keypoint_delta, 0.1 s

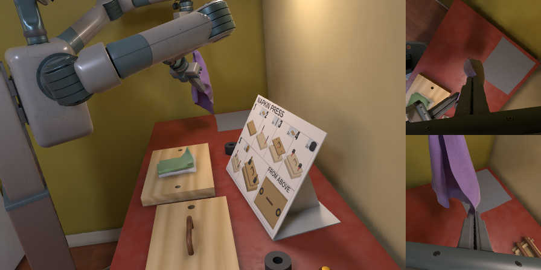R -49 320 1388, 38 72 58, 84 -1 -54, 2. L -73 158 1529, 0 100 0, 69 0 72, 2. Base. Camera 565, -5 36 93, 99 14 0

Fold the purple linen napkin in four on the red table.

R513474483482516486476517493 L505510501499500497502500507 B500500500
